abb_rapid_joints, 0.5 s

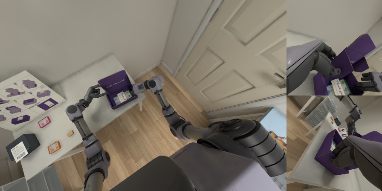R joints 3 -2 109 46 -86 -84, 467 -110 864, 36 20 -91, 6 97 24, 4, tips 15 38 124, 21 56 125, 5 57 125, -12 43 56, -28 40 50. L joints 18 6 86 72 -68 11, 567 83 946, -16 -93 -34, -98 18 0, 32, tips 14 -22 124, 22 -67 126, 5 -70 126, -11 -40 66, -27 -38 60. Torso joints 578. Base. Camera 205 -27 1583, 27 -16 -95, -52 -86 0
T_ROB_R: MoveAbsJ [3.1,-2.4,108.7,46.1,-85.8,-83.8], vmax, fine, tool0;
T_ROB_R: g_MoveTo 3.7;
T_ROB_R: Set_thumb [14.8,37.8,124.0];
T_ROB_R: Set_index [21.2,55.7,125.2];
T_ROB_R: Set_middle [5.0,57.3,125.1];
T_ROB_R: Set_ring [-11.8,42.9,56.1];
T_ROB_R: Set_little [-27.8,40.3,50.3];
T_ROB_L: MoveAbsJ [18.1,5.7,86.3,71.9,-68.0,10.7], vmax, fine, tool0;
T_ROB_L: g_MoveTo 31.9;
T_ROB_L: Set_thumb [14.4,-21.6,124.4];
T_ROB_L: Set_index [22.3,-67.1,125.9];
T_ROB_L: Set_middle [5.0,-69.7,125.8];
T_ROB_L: Set_ring [-11.3,-40.2,66.3];
T_ROB_L: Set_little [-27.0,-37.7,59.9];
Set_torso [578.3];
Set_base [0.0,0.0,0.0];

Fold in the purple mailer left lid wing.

T_ROB_R: MoveAbsJ [3.0,-2.5,108.1,46.2,-85.5,-84.1], vmax, fine, tool0;
T_ROB_R: g_MoveTo 0.0;
T_ROB_R: Set_thumb [21.1,70.1,107.9];
T_ROB_R: Set_index [20.2,37.8,117.2];
T_ROB_R: Set_middle [5.0,38.9,114.5];
T_ROB_R: Set_ring [-11.7,43.0,56.1];
T_ROB_R: Set_little [-27.6,40.4,50.3];
T_ROB_L: MoveAbsJ [18.5,3.7,86.1,69.7,-68.0,11.0], vmax, fine, tool0;
T_ROB_L: g_MoveTo 27.3;
T_ROB_L: Set_thumb [14.8,-22.4,124.4];
T_ROB_L: Set_index [21.9,-62.4,125.6];
T_ROB_L: Set_middle [5.0,-65.1,125.2];
T_ROB_L: Set_ring [-11.3,-40.1,65.6];
T_ROB_L: Set_little [-27.0,-38.4,59.4];
Set_base [0.1,0.0,0.0];
